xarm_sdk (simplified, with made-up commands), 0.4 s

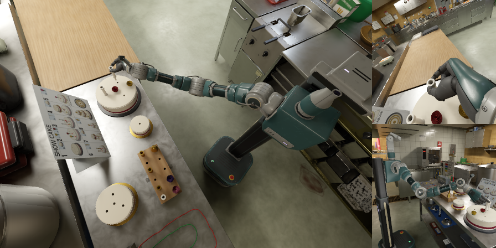R 341 -893 1037, 61 -59 -53, -69 -72 1, 8, tips 16 29 124, 16 60 125, 6 45 63, -10 43 56, -22 42 51. Base. Camera 619 -181 1822, -35 -21 -91, -65 75 8
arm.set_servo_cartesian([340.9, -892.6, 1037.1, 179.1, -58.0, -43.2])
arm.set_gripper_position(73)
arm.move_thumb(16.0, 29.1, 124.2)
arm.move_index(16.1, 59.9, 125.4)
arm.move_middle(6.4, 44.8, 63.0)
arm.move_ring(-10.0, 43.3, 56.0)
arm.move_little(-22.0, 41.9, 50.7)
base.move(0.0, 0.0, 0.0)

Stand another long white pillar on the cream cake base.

arm.set_servo_cartesian([340.7, -893.5, 1026.1, 179.1, -58.0, -43.7])
arm.set_gripper_position(0)
arm.move_thumb(17.2, 44.3, 119.4)
arm.move_index(18.2, 45.6, 120.4)
arm.move_ring(-10.2, 42.8, 55.9)
arm.move_little(-21.6, 41.9, 50.6)
base.move(0.0, -0.1, 0.0)
